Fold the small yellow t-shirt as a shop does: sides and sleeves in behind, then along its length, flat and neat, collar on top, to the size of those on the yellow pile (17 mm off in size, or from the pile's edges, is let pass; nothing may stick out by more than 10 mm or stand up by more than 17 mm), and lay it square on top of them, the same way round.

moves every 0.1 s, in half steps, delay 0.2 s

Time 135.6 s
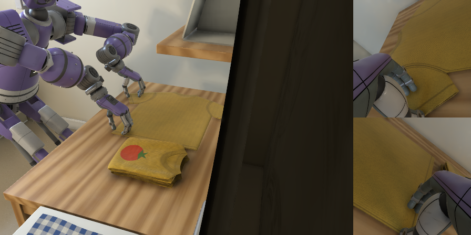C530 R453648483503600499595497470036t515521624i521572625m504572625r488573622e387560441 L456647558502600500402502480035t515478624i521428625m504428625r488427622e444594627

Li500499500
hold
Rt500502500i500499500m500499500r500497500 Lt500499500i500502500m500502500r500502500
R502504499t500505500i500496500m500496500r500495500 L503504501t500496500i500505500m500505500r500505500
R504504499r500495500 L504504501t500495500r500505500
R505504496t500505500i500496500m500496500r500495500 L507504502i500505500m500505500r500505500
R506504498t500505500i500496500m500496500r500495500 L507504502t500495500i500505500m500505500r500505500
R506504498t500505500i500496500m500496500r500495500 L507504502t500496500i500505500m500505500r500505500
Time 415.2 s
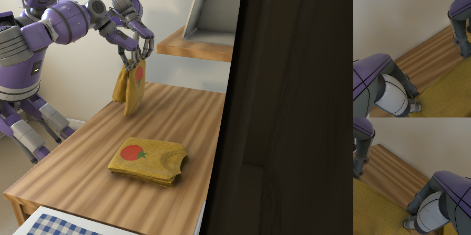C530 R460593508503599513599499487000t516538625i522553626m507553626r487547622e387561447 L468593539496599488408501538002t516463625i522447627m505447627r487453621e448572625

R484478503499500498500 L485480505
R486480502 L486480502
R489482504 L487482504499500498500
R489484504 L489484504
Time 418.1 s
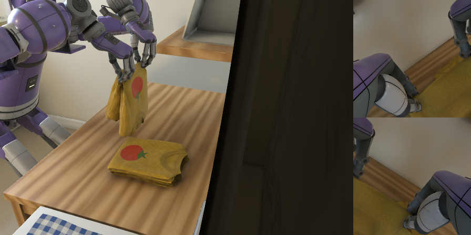C530 R465584452506599512598497478000t515538625i522553626m507553626r487547622e390557394 L476584482497599487411503546001t516463625i522446627m505447627r487453621e469568567

B506491497
hold
hold
hold
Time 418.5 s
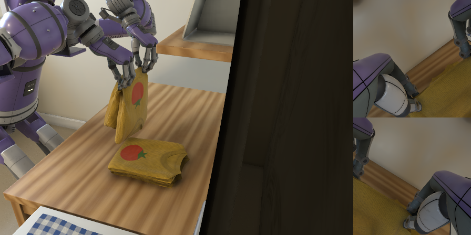C530 R466584443506599512597497477000t515538625i522553626m507553626r487547622e390557388 L477584474496599487412503547001t516463625i522446627m505447627r487453621e470568560

hold
hold
hold
hold
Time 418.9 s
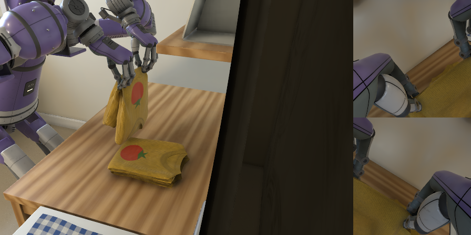C530 R465584444506599512597497477000t515538625i522553626m507553626r487547622e390557388 L477584474496599487412503547001t516463625i522446627m505447627r487453621e470568560

hold
hold
hold
hold
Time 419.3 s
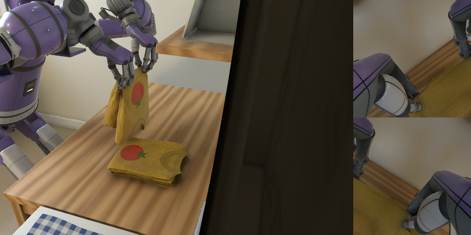C530 R465584444506599512597497477000t515538625i522553626m507553626r487547622e390557388 L477584474496599487412503547001t516463625i522446627m505447627r487453621e470568560

hold
hold
hold
hold
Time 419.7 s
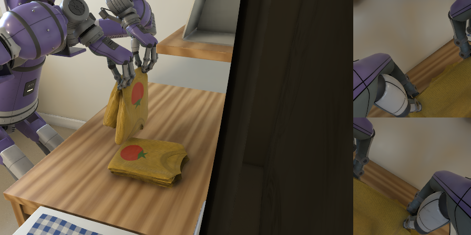C530 R465584444506599512597497477000t515538625i522553626m507553626r487547622e390557388 L477584474496599487412503547001t516463625i522446627m505447627r487453621e470568560

hold
hold
hold
hold
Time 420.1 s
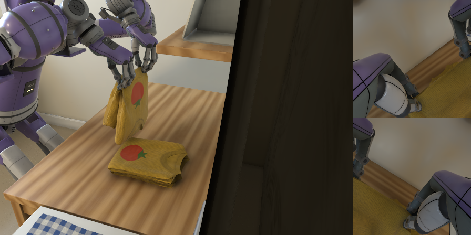C530 R465584444506599512597497477000t515538625i522553626m507553626r487547622e390557388 L477584474496599487412503547001t516463625i522446627m505447627r487453621e470568560

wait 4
R501500497 L501500497
R504500494499500498500 L503500495499500498500
R507500489499498496500 L505500490499498496500
R510500486498498494500 L508500487496498495500
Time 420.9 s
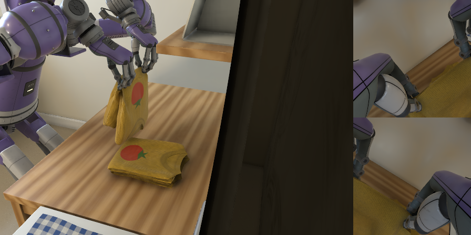C530 R466584444506599512597497477000t515538625i522553626m507553626r487547622e390557388 L477584474497599487412503547001t516463625i522446627m505447627r487453621e470568560

R513500481499498492500 L511500482496498493500
R516502478499496492500 L512502479496498493500
R519500473497496490500 L515502476495496491500
R521500472496496489500 L517500476494496489500
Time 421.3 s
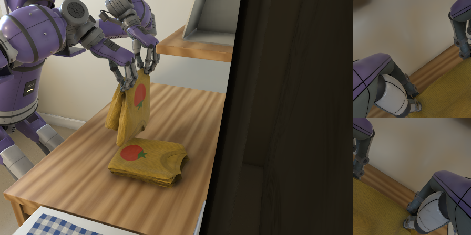C530 R469585440511599511597492479000t515538625i522553626m507553626r487547622e388559387 L480585470502599484411509546001t516463625i522446627m505447627r487453621e471568557

R521502472498496488500 L519500473494496489500
R522502470498496488500 L519502473495496491500
R524502469498496488500 L519502473494496489500
R524500471498498488500 L519502475494496489500
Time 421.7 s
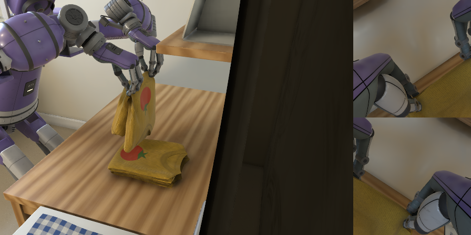C530 R474585433519598510597483482000t515538625i522553626m507553626r487547622e385562385 L484585464510598481411517542001t516463625i522446627m505447627r487453621e471569553

R523500474498498488500 L519502475494496489500
R523502474498496488500 L521502474496496489500
R524502476497496490500e492508496 L520502477497498490500
R522504478499498492500e495502497 L519502479495498491500
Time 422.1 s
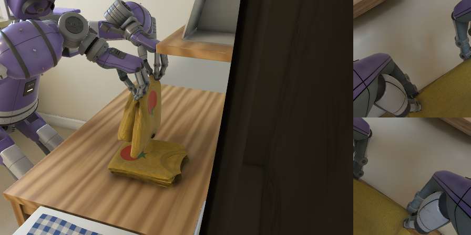C530 R480585427527596509595474485000t516538625i522553626m507553626r487547622e384565384 L489585458518596478411526539001t516463625i522446627m505446627r487453621e472570549

R522502483499498490500 L520502483496498493500
R523502480499498490500 L522504484498498492500
R526504481499498492500 L524504484497498490500e500500494
R527504481499498492500 L526504481495498491500
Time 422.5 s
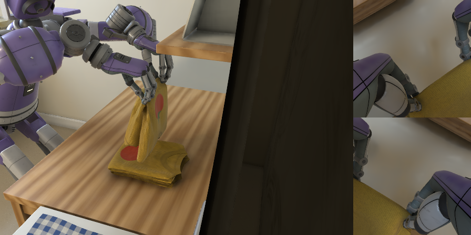C530 R485586423533594509594468487000t516538625i522553626m507553626r487547622e383566383 L493586454524594476413531537001t516463625i522446627m505446628r487453621e472571547

R527504481498498492500 L526504481496498493500
R529504480499498490500 L526506481496498493500
R529506480499498490500 L526504483497496490500
R530506482499498492500 L526504483497498490500
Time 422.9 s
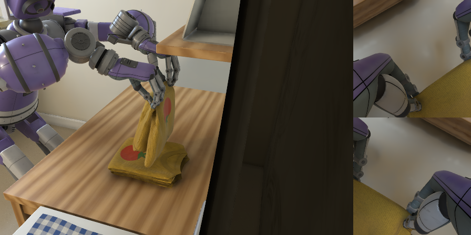C530 R491586419539592508592462489000t516539625i522554626m507553626r487547622e384569384 L499586450530592474414538535001t516463625i522446627m505446628r487453621e472572544

R528504483499498492500 L526506483498498492500
R526506483499498492500 L527506485496498493500
R524506484498498492500 L523504486496498493500
R523504486498498492500 L519504488498498492500
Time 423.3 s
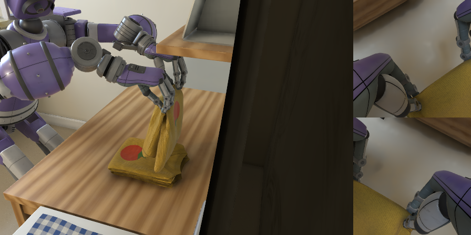C530 R498588415544589509590457491000t516539625i522554627m507553626r487547622e386571384 L505588447535589473416543532001t516462625i522446627m505446628r487453621e472574542

R519502488 L517504488e499498492
R514502491501500496500 L514504491499500496500
R509502495 L509500495
R507502496499500498500 L508500498
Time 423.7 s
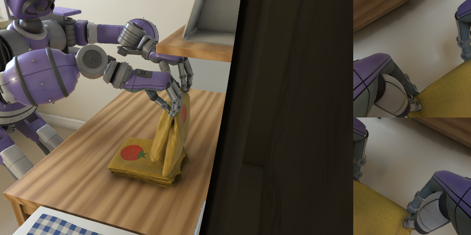C530 R502588412548588508588453492000t516539625i522554627m507553626r487547622e388572385 L509588444539588472417547531001t516462625i522446627m505446628r487453621e472574540

R504500499499500498500 L504500499499498498500
hold
hold
hold
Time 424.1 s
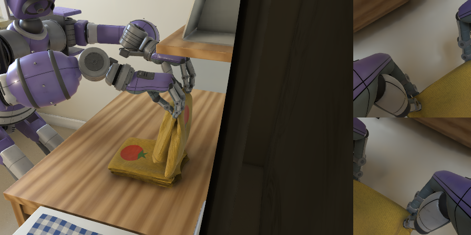C530 R503589412549587508587452492000t516539625i522554627m507553626r487547622e389573385 L510588444540587472418548530001t516462625i522446627m505446628r487453621e472575539

hold
hold
R498498501
hold
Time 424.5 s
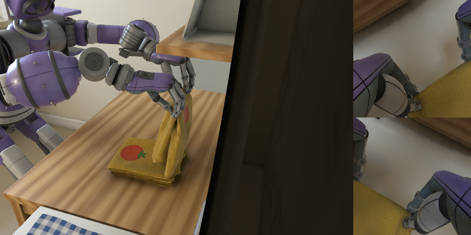C530 R503588412549587508587452492000t516539625i522554627m507553626r487547622e389573385 L510588444540587472418548530001t516462625i522446627m505446628r487453621e472575539

hold
hold
hold
hold
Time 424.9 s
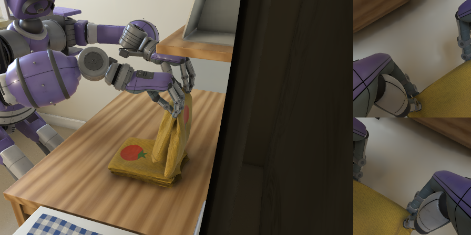C530 R503588412549587508587452492000t516539625i522554627m507553626r487547622e389573385 L510588444540587472418548530001t516462625i522446627m505446628r487453621e472575539

hold
hold
hold
R502500499 L504500499
R508502498 L508502498
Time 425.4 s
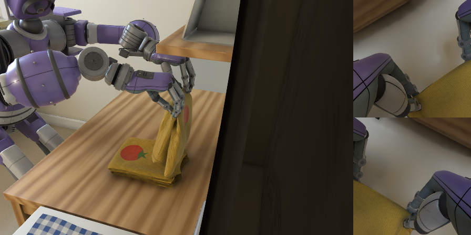C530 R503588412549587508587452492000t516539625i522554627m507553626r487547622e389573385 L510588444540587472418548530001t516462625i522446627m505446628r487453621e472575539

R514504498 L511504496
R518506496 L518506496499500498500
R522506495499500498500e513496506 L524506496
R523508495 L526508496
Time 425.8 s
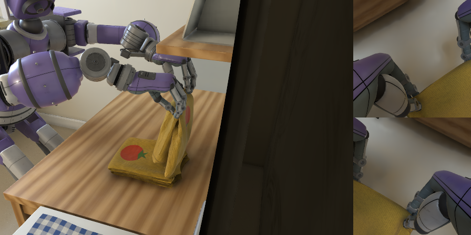C530 R505589412549587508587452492000t516539625i522554627m507553626r487547622e391573386 L512589443540587472418548530001t516462625i522446627m505446628r487453621e472575539

R525508494499500498500 L523508495497500499500
R525510494501500497500 L523508495
R522508495 L522508495499500498500
R518508496 L520508496
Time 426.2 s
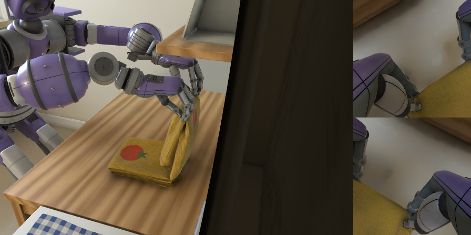C530 R510591411550586508587451492000t516539625i522554627m507553626r487547622e394573388 L518591442541586471418549530001t516462625i522446627m505446628r487453621e472577538

R516508497 L516510497
R511510496 L512510498
R511512496 L510512499
R511514496 L510514497
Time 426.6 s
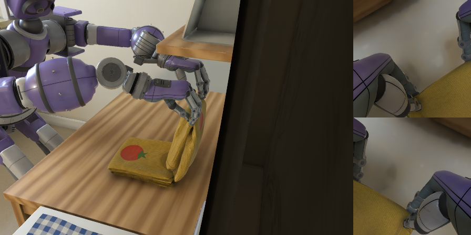C530 R514592410550586508586450492000t516539625i522554627m507553626r487547622e397574390 L522593441542586471419550530001t516462625i522446627m505446628r487453621e471578537

R510514497 L511514496
R510514497 L511514496e499500498
R508514499 L508514498
R506514500 L506512500
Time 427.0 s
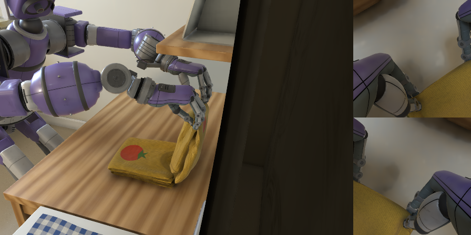C530 R516595409550586508586450492000t516539625i522554627m507553626r487547622e399576391 L524596441542586471419550530001t516462625i522446627m505446628r487453621e471579536

R504510499 L504510501
R504506499 L504506499
R500504500 L500504500
R496504499 L496504501
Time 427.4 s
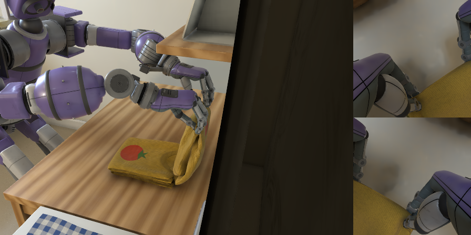C530 R518598409550586508586450492000t516539625i522554627m507553626r487547622e400577391 L525598440542586471419550530001t516462625i522446627m505446628r487453621e471580536

R490502501 L490504503
R486502502 L486504502
R482502504 L482502504
R481502506 L481502506
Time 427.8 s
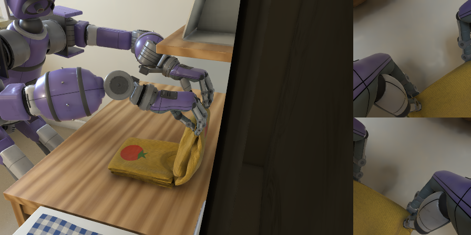C530 R517599409550586508586450492000t516539625i522554627m507553626r487547622e398577390 L524599441542586471419550530001t516462625i522446627m505446628r487453621e471581537

R478502505 L478500505
R477502505 L477500505
R475500506 L475500506
R475500506 L475502508
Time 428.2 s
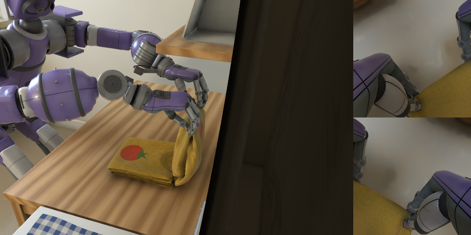C530 R512599410550586508586450492000t516539625i522554627m507553626r487547622e394578388 L519599441542586471419550530001t516462625i522446627m505446628r487453621e471581538

R475502506e477496488 L475502506e501496510
R475504506 L475502506
R475502506 L477502505
R477502505 L477504505
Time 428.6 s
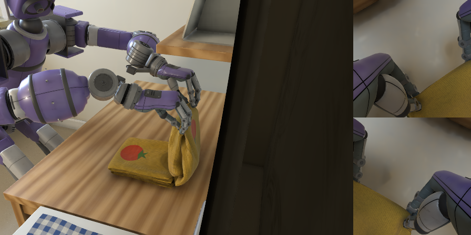C530 R507600411550586508586450492000t516539625i522554627m507553626r487547622e390578386 L514600443542586471419550530001t516462625i522446627m505446628r487453621e471581540

R478504505 L478504505
R479506507 L478506505
R478506505 L478506505
R477506505499498498500 L477508505
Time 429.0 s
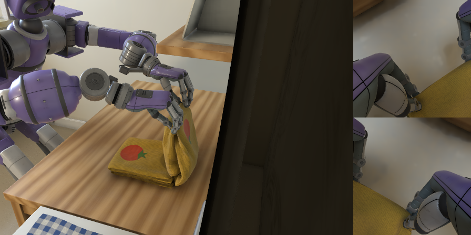C530 R502600413550586508586450492000t516539625i522554627m507553626r487547622e386579384 L509600444542586471419550530001t516462625i522446627m505446628r487453621e471582541

R477508505 L477508505499500498500
R477508505 L477508505
R477510505499500498500 L477510505499500498500e500502506
R477510505 L477510505499500498500
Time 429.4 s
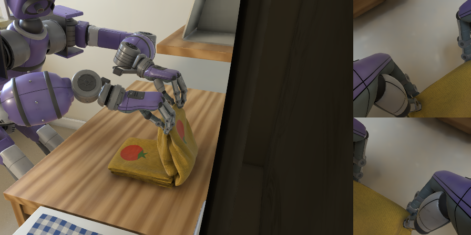C530 R497602414551586508586449492000t516539625i522554627m507553626r487547622e381581383 L504602445543585471419551530001t516462625i522446627m505446628r487453621e471584542

R477512505499500498500 L477510505
R478510505 L477512505499500498500
R478510505501500497500 L478512505
R478510505 L479512507499500498500
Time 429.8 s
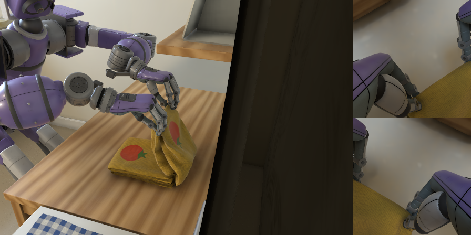C530 R491604415552585508585448492000t516539625i522554627m507553626r487547622e377583381 L499604446544585470420552529001t516462625i522446627m505446628r487453621e471585543

R478514505499500498500 L478512505
R478516505499500498500 L478514505499500496500
R477518505501500496500 L477516505
R475518506 L477518505499500496500e498510501
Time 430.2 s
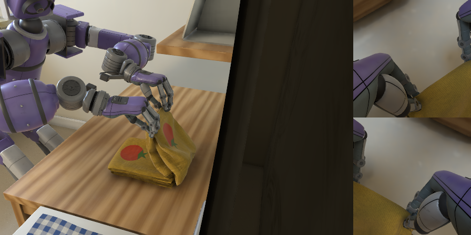C530 R487607416554584508584447492000t516539625i522554627m507553627r487547622e372585381 L494607447545584470421553529001t516462625i522446627m505446628r487453621e471588543

R475520506499500498500 L477520505e498510501
R475522506499500496500 L475522506499500496500e497512499
R477520505 L477522505
R478518505 L478518505499500498500
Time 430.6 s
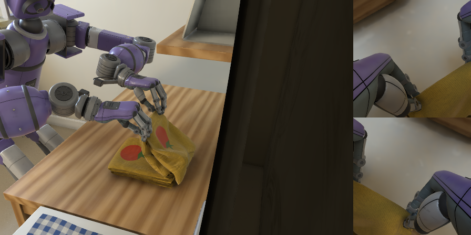C530 R482611417556582508583444492000t516539625i522554627m507553627r487547622e367588380 L489611449547582469422556529001t516462625i522446627m505446628r487453621e470591543

R482516504499500498500 L480516504499500498500
R485514505499500496500 L485516505499500498500
R490510503 L490510503499500498500
R494506502 L494506502
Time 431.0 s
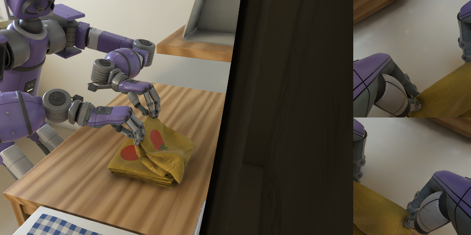C530 R477615418558581507582443492000t516539625i522554627m507553627r487547622e363590380 L484615450549581468423557529001t516462625i522446627m505446628r487453621e469594543

R496504501
hold
hold
hold
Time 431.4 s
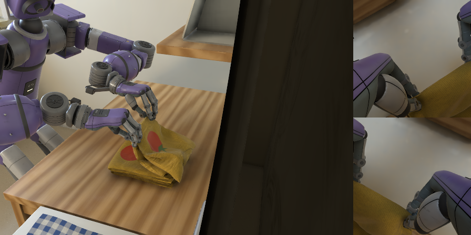C530 R476616419558581507581442493000t516539625i522554627m507553627r487547622e362590380 L483616450549581468424558528001t516462625i522446627m505446628r487453621e469594543

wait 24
R497502499501500497500 L498502501499500498500
R496504499 L494506502
R492510502499500498500 L490510501499500498500
R489514504499500496500 L488512502499500496500
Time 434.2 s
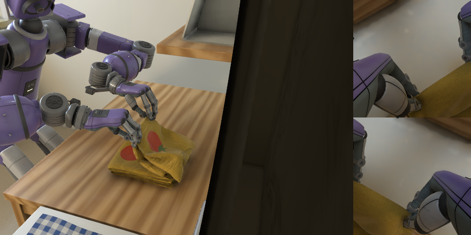C530 R475616418559580507581441492000t516539625i522554627m507553627r487547622e361591380 L483617450550580468424558528001t516462625i522446627m505446628r487453621e469595543

R486516502501500496500e485504500 L486516502498500494500
R482520504500500494500 L484518503498500494500
R483520505498498494500 L483520505496500495500
R480522504500498494500 L481522506496500495500e497512497
